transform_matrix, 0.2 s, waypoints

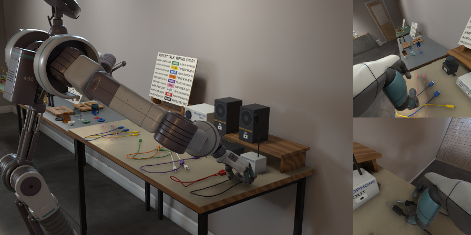R 690 -462 805, 35 11 -93, 29 -96 0, 15, tips 24 33 133, 26 83 135, 9 54 93. L 573 511 1036, 25 0 -97, 0 -100 0, 20, tips 24 -30 134, 25 -87 135, 8 -54 93. Base. Camera -589 -1731 1571, 57 78 -26, 81 -59 0
right matrix: 0.889 0.294 0.350 0.690 0.275 -0.956 0.106 -0.462 0.366 0.002 -0.931 0.805; gripper: 0.015; thumb: 0.024 0.033 0.133; index: 0.026 0.083 0.135; middle: 0.009 0.054 0.093
left matrix: 0.969 -0.002 0.248 0.573 -0.002 -1.000 -0.002 0.511 0.248 0.001 -0.969 1.036; gripper: 0.020; thumb: 0.024 -0.030 0.134; index: 0.025 -0.087 0.135; middle: 0.008 -0.054 0.093
base: 0.000 0.000 0.000

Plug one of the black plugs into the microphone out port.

right matrix: 0.888 0.293 0.354 0.692 0.274 -0.956 0.105 -0.461 0.370 0.004 -0.929 0.795; thumb: 0.025 0.033 0.133; index: 0.026 0.084 0.135; middle: 0.008 0.054 0.093
left matrix: 0.969 -0.002 0.249 0.572 -0.002 -1.000 -0.002 0.511 0.249 0.002 -0.969 1.036; middle: 0.008 -0.055 0.093
